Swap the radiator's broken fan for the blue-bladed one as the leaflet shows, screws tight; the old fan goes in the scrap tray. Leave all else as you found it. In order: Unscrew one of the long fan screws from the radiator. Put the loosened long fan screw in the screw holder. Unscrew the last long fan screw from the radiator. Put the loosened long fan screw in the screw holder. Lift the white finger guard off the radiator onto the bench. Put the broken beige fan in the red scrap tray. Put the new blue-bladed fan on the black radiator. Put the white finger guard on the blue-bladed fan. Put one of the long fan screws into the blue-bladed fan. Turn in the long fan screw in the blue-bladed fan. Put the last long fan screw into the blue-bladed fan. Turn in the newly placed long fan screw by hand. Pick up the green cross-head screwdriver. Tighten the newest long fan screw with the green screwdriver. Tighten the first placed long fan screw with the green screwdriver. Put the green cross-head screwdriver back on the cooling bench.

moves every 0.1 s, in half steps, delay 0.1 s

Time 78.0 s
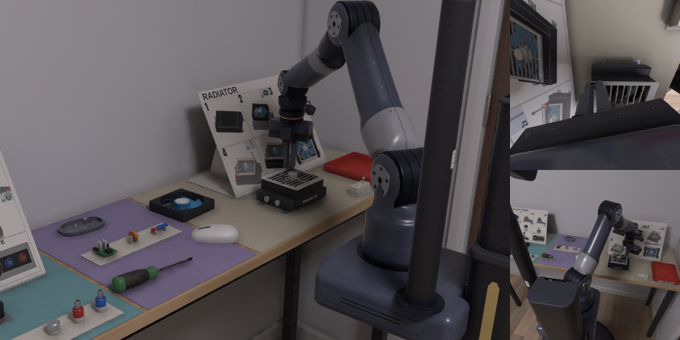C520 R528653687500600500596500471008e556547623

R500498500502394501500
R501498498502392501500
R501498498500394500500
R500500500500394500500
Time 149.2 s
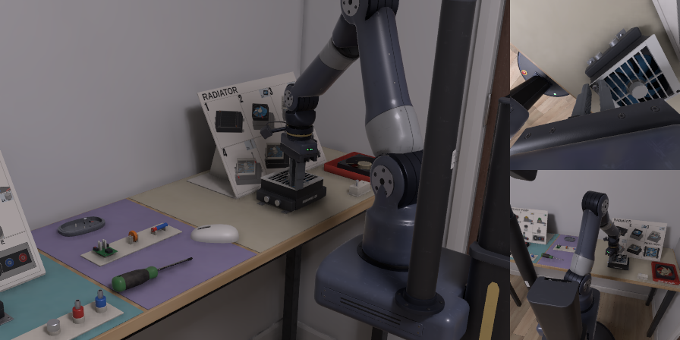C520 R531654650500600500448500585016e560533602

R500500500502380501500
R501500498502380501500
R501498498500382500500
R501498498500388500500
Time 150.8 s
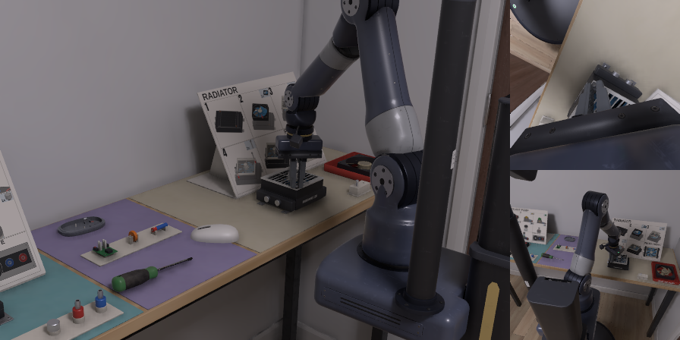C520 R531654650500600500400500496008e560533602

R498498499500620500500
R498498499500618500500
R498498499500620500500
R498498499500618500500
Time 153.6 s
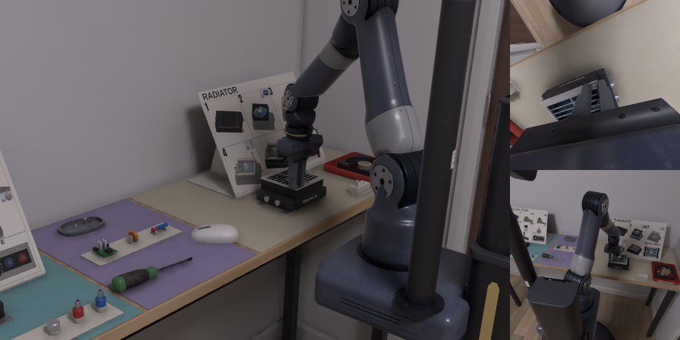C520 R531654650500600500429500430016e560533602

R501498498500406500500
R501498498499384502500
R500500500499382502500
R502500501501380503500
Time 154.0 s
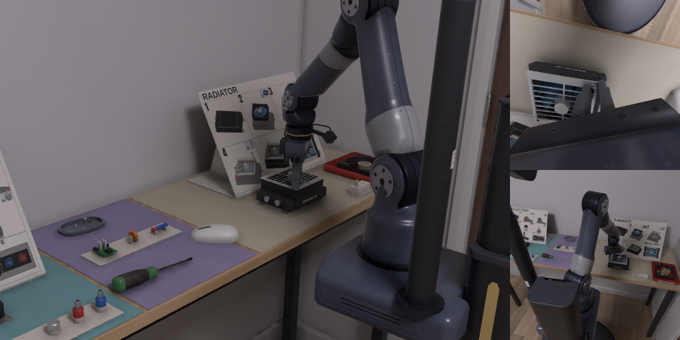C520 R531654650500600499489499401016e560533602

R502500501502380501500
R501498498500380500500
R501498498500380500500
R500500500499382502500
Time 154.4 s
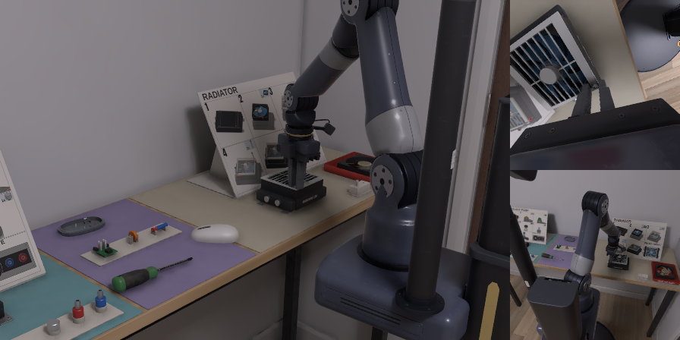C520 R531654650500600500571500429016e560533602

R500500500499382502500
R501500498500382500500
R503498499500380500500
R502498501500380500500
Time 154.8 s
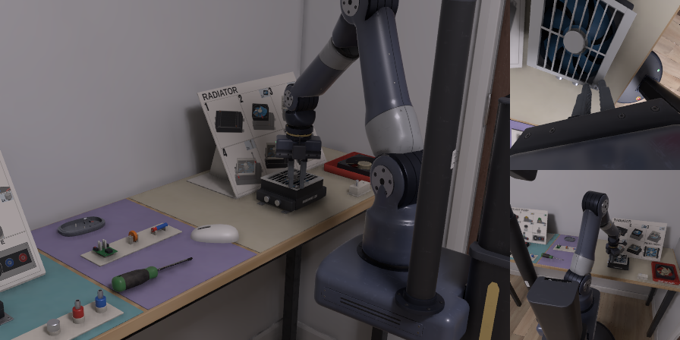C520 R531654650500600500599500510016e560533602

R500500500500380500500
R500500500499380502500
R501500498499380502500
R503498499502382501500
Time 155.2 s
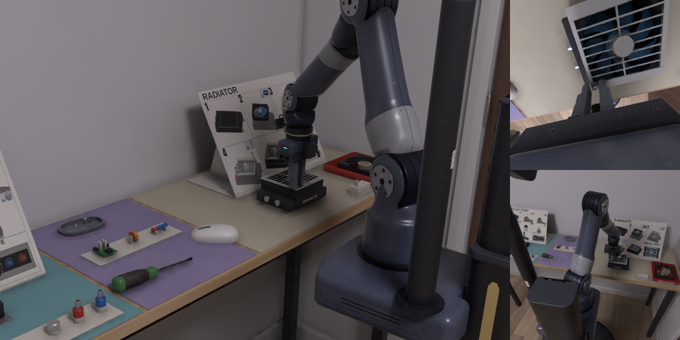C520 R531654650500600499554501584016e559533602

R500498500502382501500
R500500500500382500500
R500500500500382500500
R501500498500382500500
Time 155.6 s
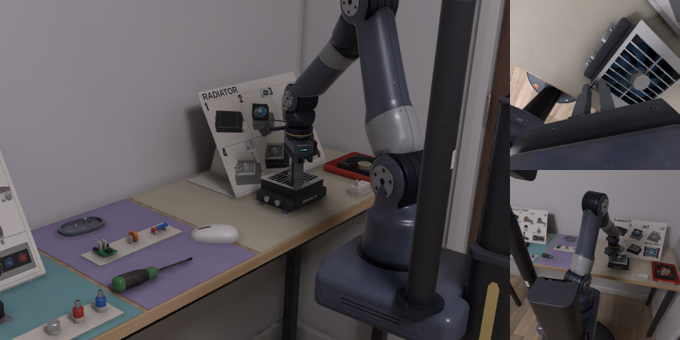C520 R531654650500600500469500595016e560533602

R501498498499380502500
R502498501499382502500
R502500501500382500500
R501500498500380500500
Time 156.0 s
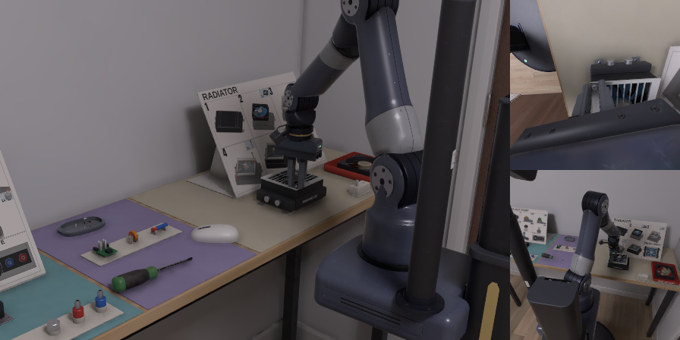C520 R531654650500600500407500536016e560533602

R501500498502388501500
R500498500502430501500
R500498500500476500500
hold
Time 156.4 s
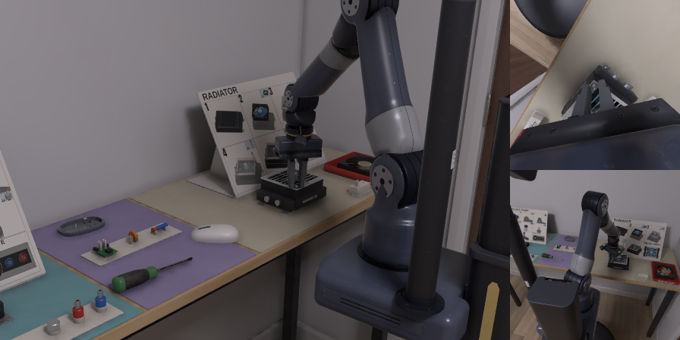C520 R531654650500600501404500472016e560533601

hold
R503500499500500500484
hold
hold
hold
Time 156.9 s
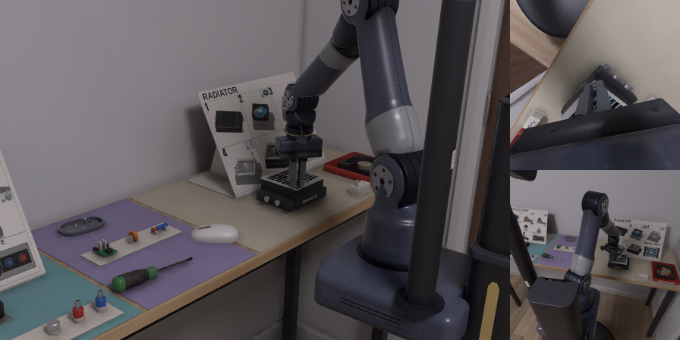C520 R531654650500600500404500472008e560533601

R498500499500508500500
R500500500500550500500
R500500500500594500500
R500500500500614500500
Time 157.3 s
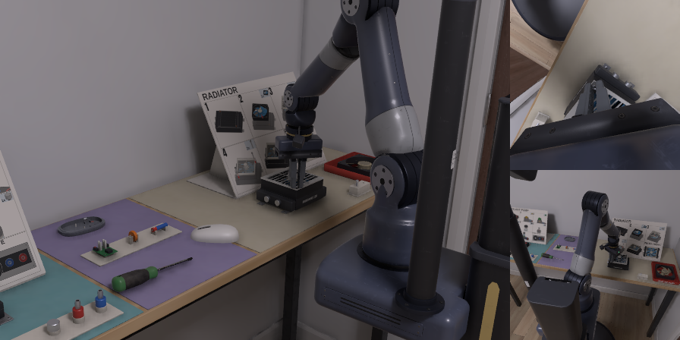C520 R531654650500600500401500487008e560533601

R498500499500618500500
R498500499500620500500
R498500499500618500500
R498500499500618500500
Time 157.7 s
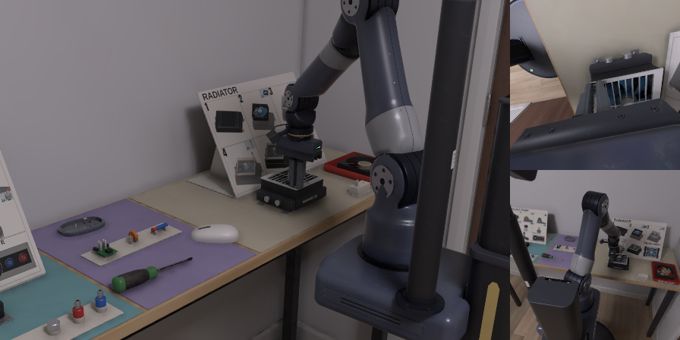C520 R531654650500600500426500568008e560533602

R498498499500620500500
R498498499500620500500
R498498499500620500500
R498498499500620500500
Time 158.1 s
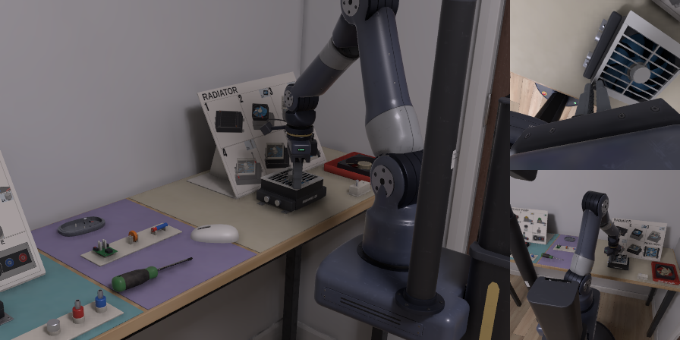C520 R531654650500600500506500600008e560533602

R498498499500618500500
R498498499500620500500
R498498499500620500500
R498498499500618500500
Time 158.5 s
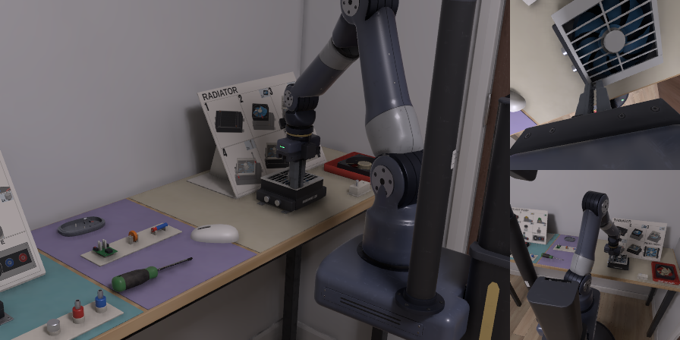C520 R531654650500600499582500557008e560533602

R500498500500618500500
R500498500500618500500
R500498500500620500500
R500498500501618498500
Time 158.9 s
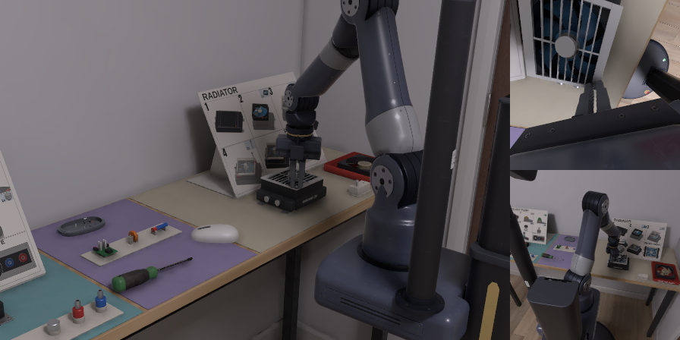C520 R531654650500600499596500472008e560533602

R500498500501618498500
R500498500500618500500
R500498500500620500500
R500498500500618500500
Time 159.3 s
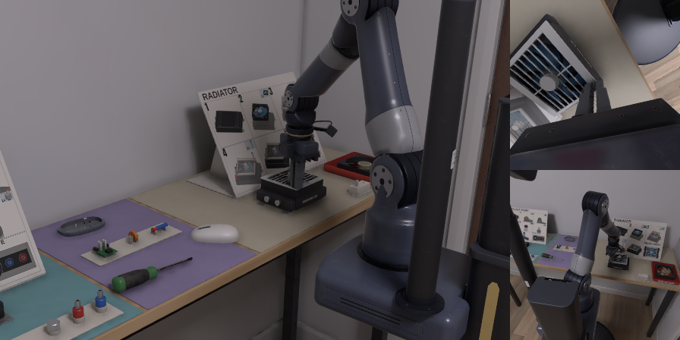C520 R531654650500600499539500408008e560533602

R500498500501618498500
R500498500501620498500
R500498500500612500510
R500498500500570500508
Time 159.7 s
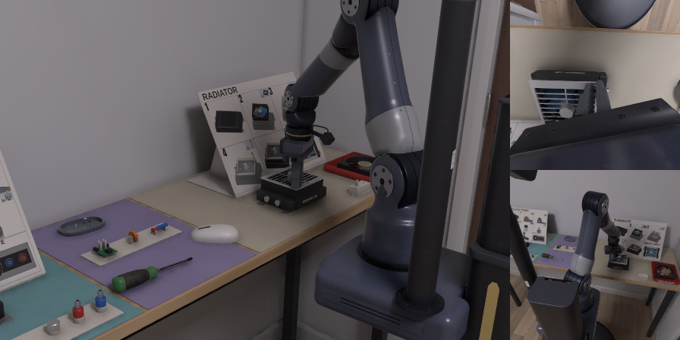C520 R531654650500600500453500412008e560533602

R500498500500524500500
hold
R501500498500492500500
R501500498500450500500
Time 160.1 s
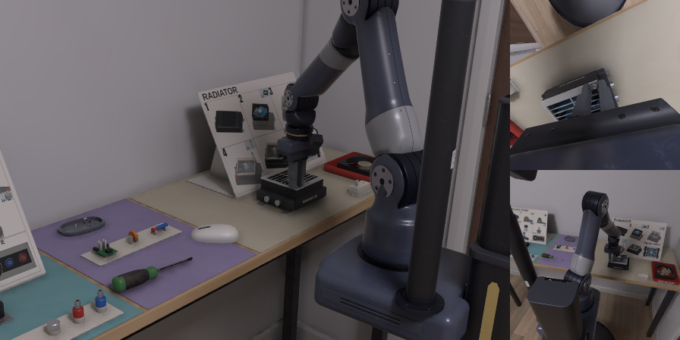C520 R531654650500600500428500430016e560533602

R501500498502406501500
R501500498502386501500
R501498498500380500500
R502498501500380500500
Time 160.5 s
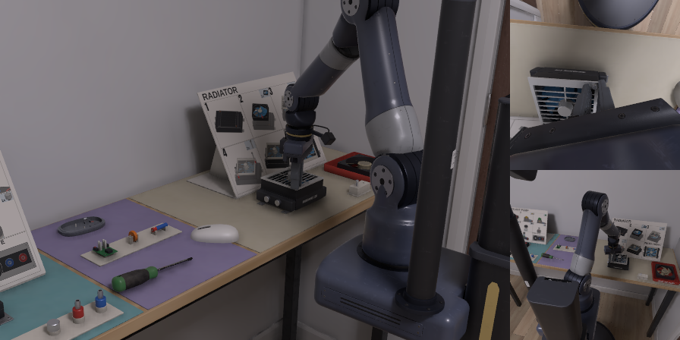C520 R531654650499600500478500402016e560533601

R502500501499382502500
R501500498499382502500
R501500498500380500500
R500498500500380500500
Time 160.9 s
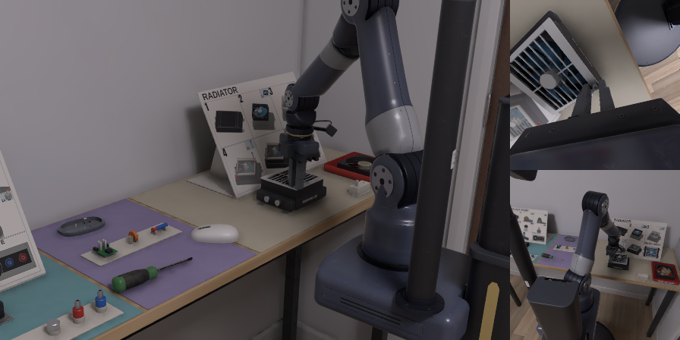C520 R531654650499600500562500422016e560533602

R500498500500380500500
R500500500500382500500
R503500499500380500500
R502500501499380502500
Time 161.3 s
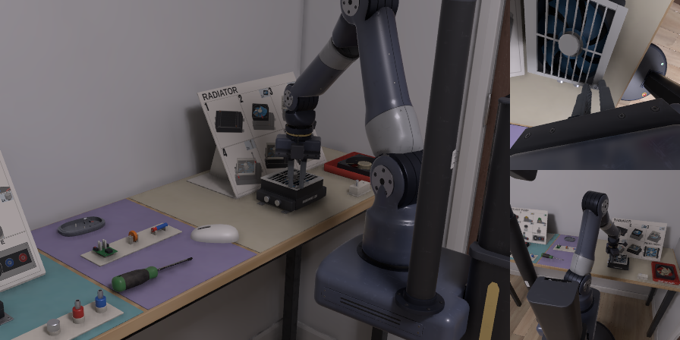C520 R531654650500600500600500499016e560533602

R500498500499380502500
R500498500500382500500
R501500498502382501500
R501500498499380502500
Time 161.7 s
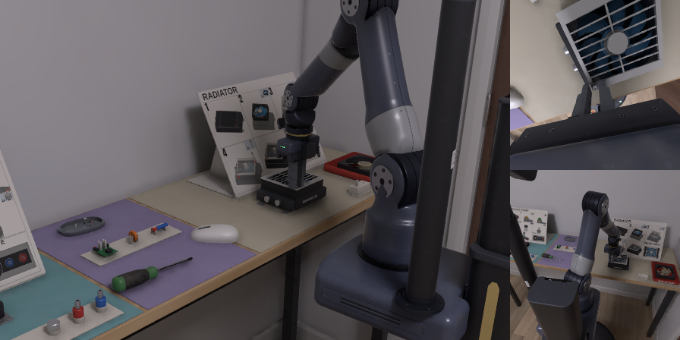C520 R531654650500600499564500577016e560533602

R502498501500382500500
R502498501500380500500
R501500498500380500500
R500500500499382502500
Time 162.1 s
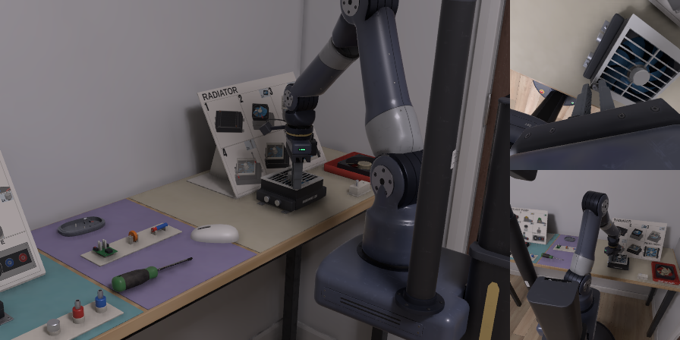C520 R531654650500600500479500598016e560533602

R500500500501382503500
R500500500502382501500
R501498498500382500500
R501498498500380500500
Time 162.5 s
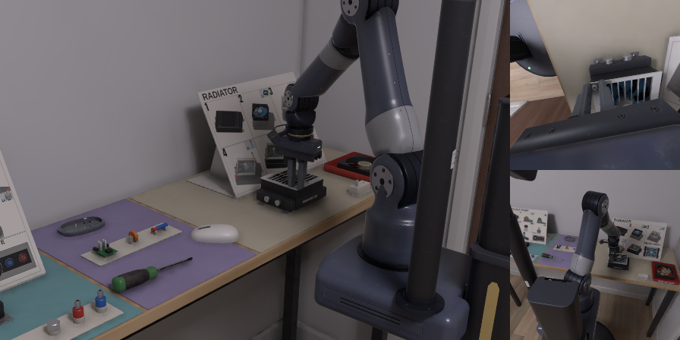C520 R531654650500600500411500546016e560533602

R502500501499388502500
R502500501500430500500
R501500498500476500500
hold
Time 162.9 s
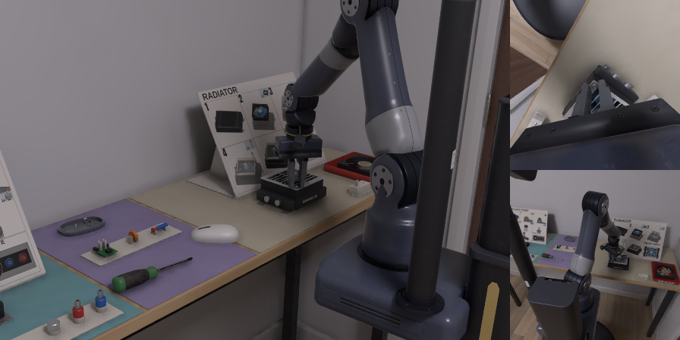C520 R531654650500600500404500474016e560533602

hold
R502498501500500500484
hold
hold
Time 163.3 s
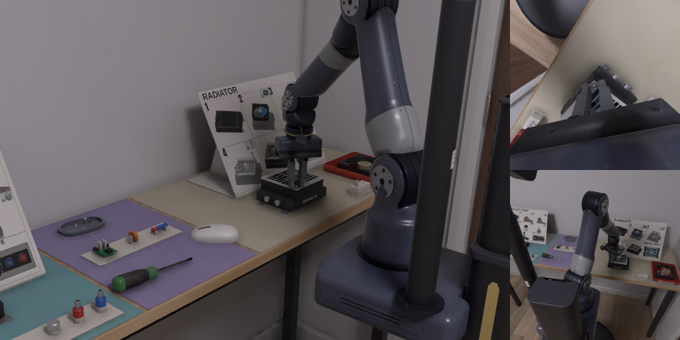C520 R531654650500600500404500472012e560533602

hold
R498500499502508501500
R498500499502550501500
R498500499500594500500
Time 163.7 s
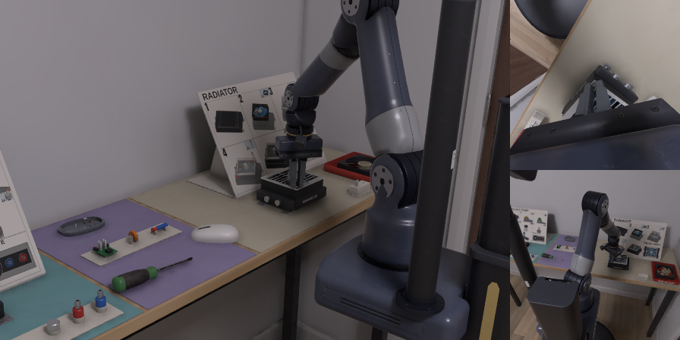C520 R531654650500600500402500479008e560533601

R498500499500614500500
R498500499500620500500
R498500499500620500500
R498500499499622502500
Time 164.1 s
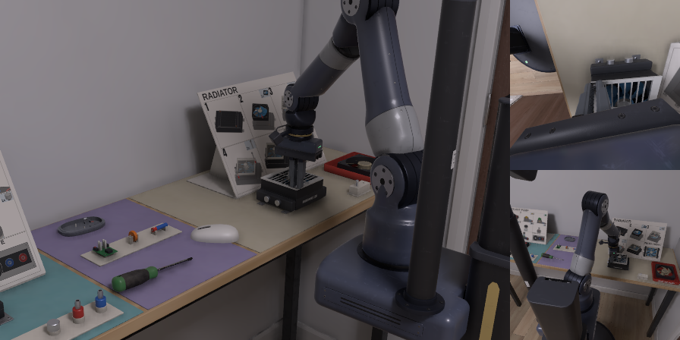C520 R531654650500600500419500558008e560533601

R498500499499620502500
R498500499500620500500
R498500499500620500500
R498500499500622500500
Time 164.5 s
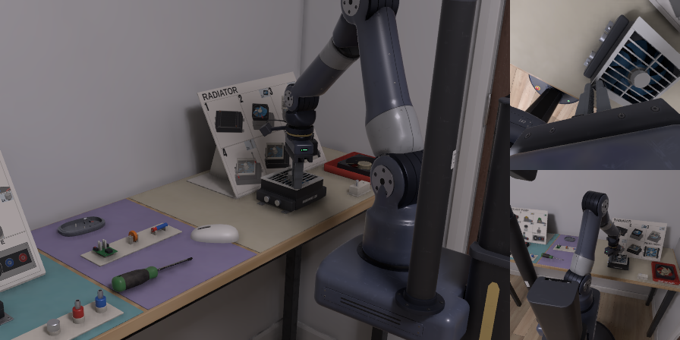C520 R531654650500600500495500600008e560533601

R498500499500620500500
R498500499500620500500
R497500501500620500500
R497498501500620500500
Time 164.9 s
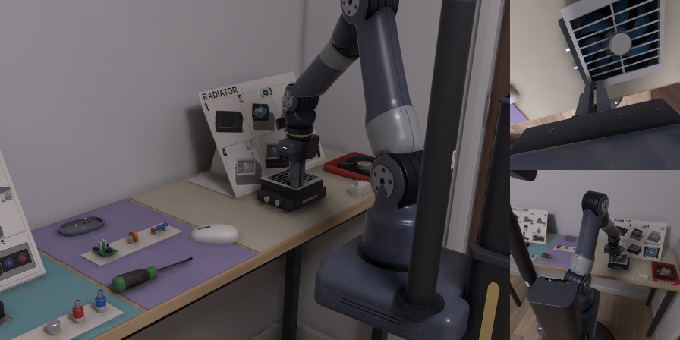C520 R531654650500600500575500567008e560533602

R497498501502620501500
R499498502502620501500
R499498502502620501500
R500498500500622500500
